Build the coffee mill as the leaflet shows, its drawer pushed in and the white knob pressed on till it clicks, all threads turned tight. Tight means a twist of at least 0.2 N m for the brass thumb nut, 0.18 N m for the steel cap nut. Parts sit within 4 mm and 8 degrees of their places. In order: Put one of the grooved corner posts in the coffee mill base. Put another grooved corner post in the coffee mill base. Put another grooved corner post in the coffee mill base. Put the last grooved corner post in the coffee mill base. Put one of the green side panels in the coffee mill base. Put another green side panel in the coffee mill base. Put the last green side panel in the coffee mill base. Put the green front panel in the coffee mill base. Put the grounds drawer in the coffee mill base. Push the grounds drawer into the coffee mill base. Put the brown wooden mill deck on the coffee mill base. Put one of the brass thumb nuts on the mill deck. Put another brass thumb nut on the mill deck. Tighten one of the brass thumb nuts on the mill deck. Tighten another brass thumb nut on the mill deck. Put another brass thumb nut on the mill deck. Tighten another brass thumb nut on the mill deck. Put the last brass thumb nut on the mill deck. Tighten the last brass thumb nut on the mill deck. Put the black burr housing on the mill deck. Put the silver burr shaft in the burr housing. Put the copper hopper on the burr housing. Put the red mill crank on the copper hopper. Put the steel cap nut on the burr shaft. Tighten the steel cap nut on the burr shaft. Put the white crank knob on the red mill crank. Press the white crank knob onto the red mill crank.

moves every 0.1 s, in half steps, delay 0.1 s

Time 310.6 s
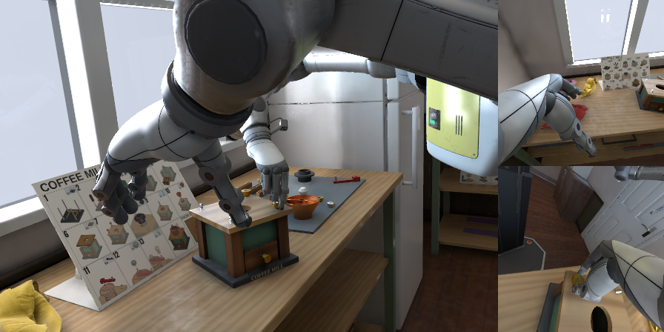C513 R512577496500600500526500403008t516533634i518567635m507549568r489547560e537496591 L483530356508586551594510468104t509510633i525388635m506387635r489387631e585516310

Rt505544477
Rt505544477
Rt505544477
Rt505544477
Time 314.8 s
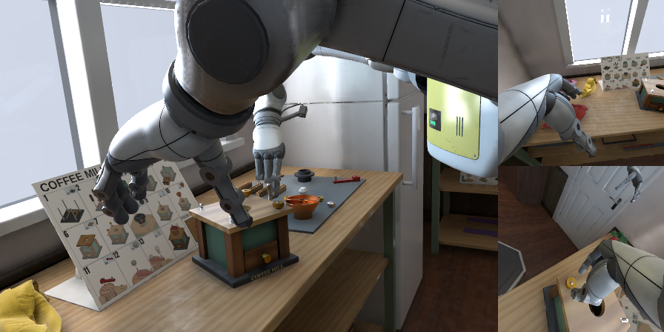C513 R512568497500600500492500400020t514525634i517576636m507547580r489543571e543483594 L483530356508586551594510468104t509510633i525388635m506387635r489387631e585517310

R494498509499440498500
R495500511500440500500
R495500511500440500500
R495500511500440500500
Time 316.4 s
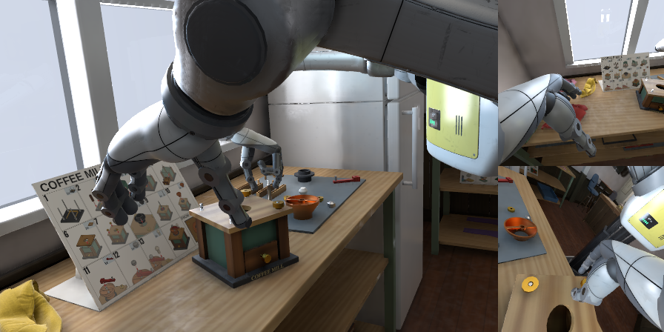C513 R505568506501600499599499515020t514525634i517576636m507547580r489543571e520494569 L483530356508586551594510468104t509510633i525388635m506387635r489387631e586516310

R494500513501440502500
R494500513501440502500
R495500511501440502500e487470466
R493500512501440502500e489458466
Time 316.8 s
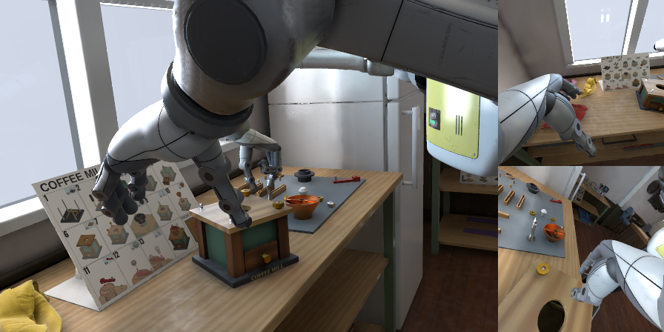C513 R504568508501600499583500556020t514525634i517576636m507547580r489543571e517492563 L483530356508586551594510468104t509510633i525388635m506387635r489387631e586516310

R494498513501440502500e493464471
R496500512501442502500e496474479
R496500512501442502500e498462479
R494500513501440502500e501460483
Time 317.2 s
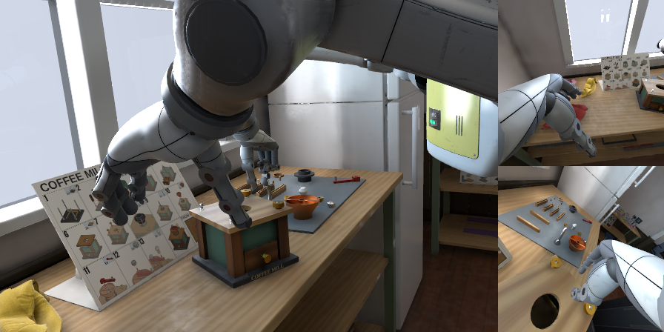C513 R502568510500600500550500586020t514525634i517576636m507547580r489543571e516484558 L483530356508586551594510468104t509510633i525388635m506387635r489387631e585516310

R494498513500440500500e503470491
R495498511500440500500
R496498512500442500500
R494498513501442502500
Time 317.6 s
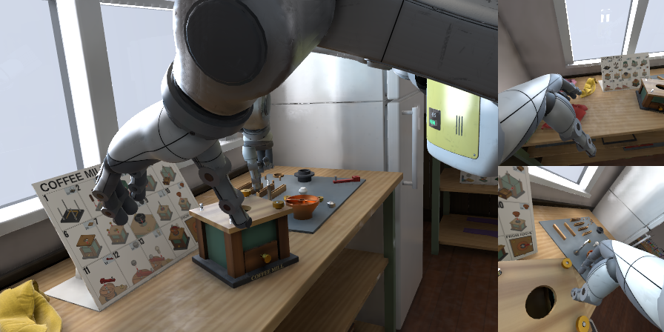C513 R501569512500600500507500600020t514525634i517576636m507547580r489543571e517477557 L483530356508586551594510468104t509510633i525388635m506387635r489387631e585516310

R494500513501442502500
R496500512500440500500
R496498512500440500500
R496498512498442501500
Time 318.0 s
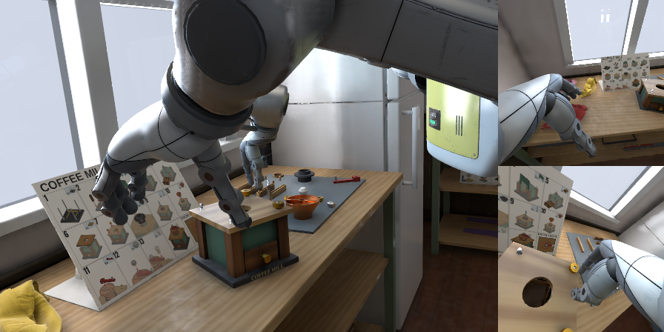C513 R499569515500600500463500593020t514525634i517576636m507547580r489543571e520473560 L483530356508586551594510468104t509510633i525388635m506387635r489387631e585516310

R496500512498442501500
R494500513500442500500
R494500513500440500500
R494498513498440501500
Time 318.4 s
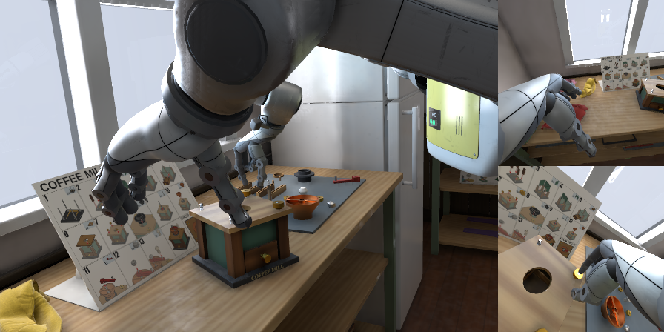C513 R498569517501600500427500568020t514525634i517576636m507547580r489543571e525470568 L483530356508586551594510468104t509510633i525388635m506387635r489387631e585516310

R496498512498442501500
R496500512498442501500
R494500513498440501500
R494500513500440500500
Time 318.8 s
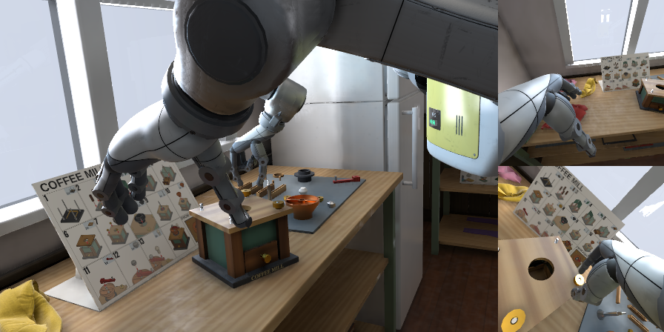C513 R496569519500600500404500530020t514525634i517576636m507547580r489543571e534468579 L483530356508586551594510468104t509510633i525388635m506387635r489387631e585516310

R494500513500440500500
R494500513497442499500e546490537
R494500513497442499500e542486530
R494498513497442499500e532484519
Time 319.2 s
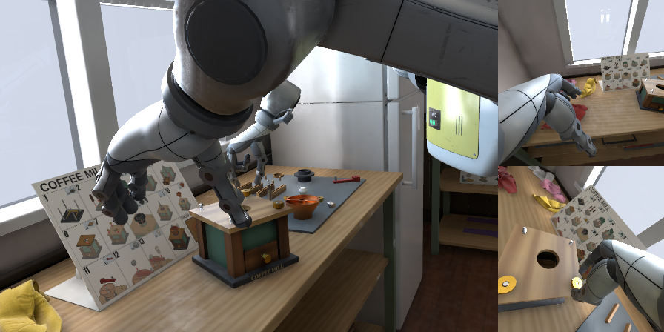C513 R495569521500600501401500485020t514525634i517576636m507547580r489543571e545466589 L483530356508586551594510468104t509510633i525388635m506387635r489387631e585516310

R496498512497448499500e522488512
R497498509497458499500e513492506
R494500506498472501500e506496501
R496498505498488501500
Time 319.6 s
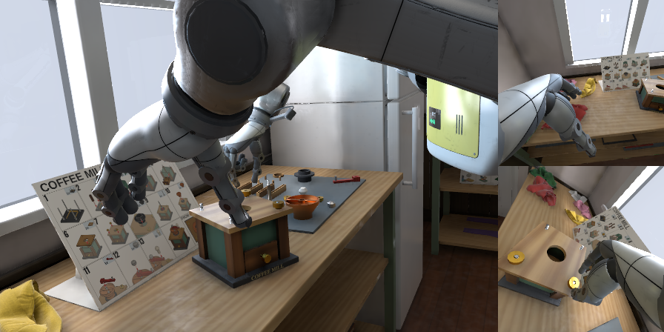C513 R494569523500600501413500451020t514525634i517576636m507547580r489543571e550464592 L483530356508586551594510468104t509510633i525388635m506387635r489387631e585516310

R501500502
hold
hold
hold
R503510501
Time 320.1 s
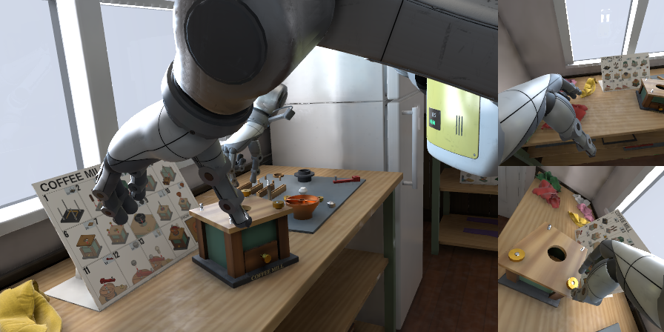C513 R493569523500600500414500449020t514525634i517576636m507547580r489543571e551463592 L483530356508586551594510468104t509510633i525388635m506387635r489387631e585516310

R503522498
R503528498
R502526499
R503514501
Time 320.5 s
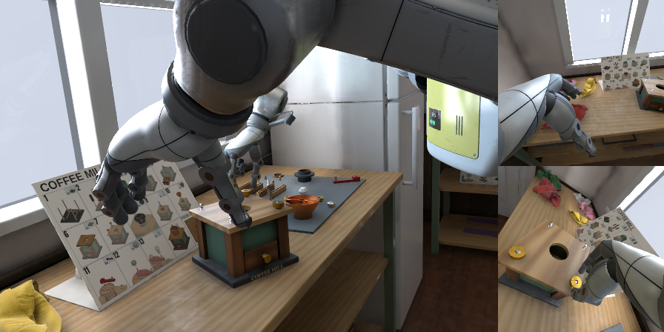C513 R493573523500600500414500449020t514525634i517576636m507547580r489543571e549466592 L483530356508586551594510468104t509510633i525388635m506387635r489387631e585516310

hold
R503498501
hold
Rt500501500i499498500
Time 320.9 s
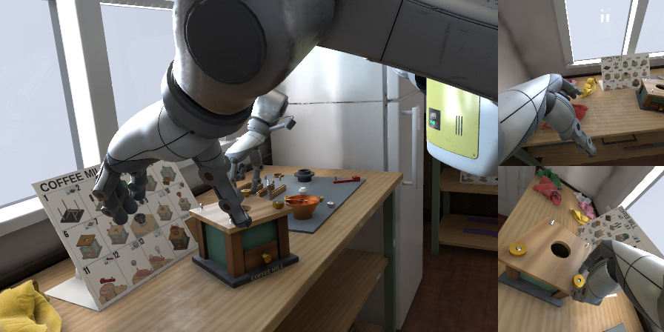C513 R493575523500600500414500449020t514525634i517576636m507547580r489543571e548468593 L483530356508586551594510468104t509510633i525388635m506387635r489387631e585516310

Rt501504500i500495500
Ri500495500
Rt501504500i500494500
Rt501503500i500494500
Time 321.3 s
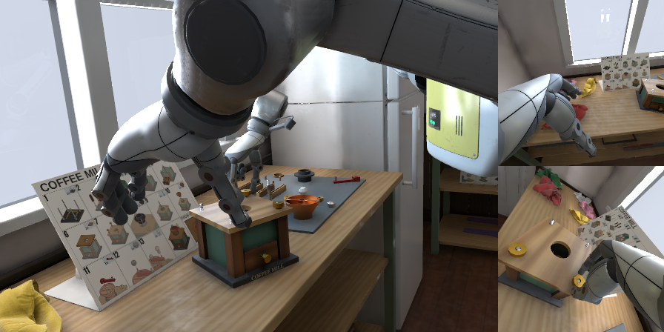C513 R493575523500600500414500449014t515529634i517572636m507547580r489543571e548468592 L483530356508586551594510468104t509510633i525388635m506387635r489387631e585516310

Rt500503500i500494500
Rt500499500i500498499
Rt500505499i501494498m500500499r500500499
Rt501511497i502489496m500500497r500500497
Rt501515496i502486495
R504500502500504500500t501514497i502486496m500500497r500500497
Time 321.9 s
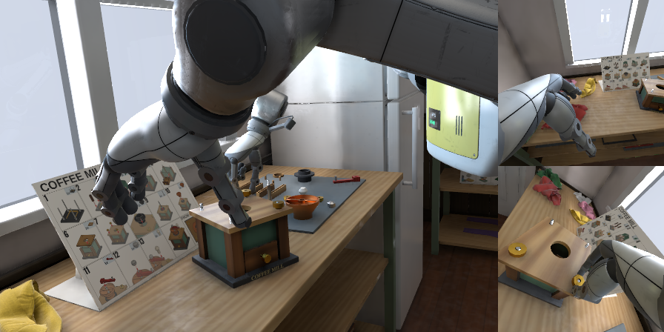C513 R493575523500600500414500449010t515531634i517567635m507547578r489544569e548468592 L483530356508586551594510468104t509510633i525388635m506387635r489387631e585516310

R506502501500524500500t501513497m500500497r500500497
R507502503500548500500t501513496m500500497r500500497
R507502503500566500500t501512497m500500497r500500497
R506502501500576500500t501511497m500500497r500501497e458528477
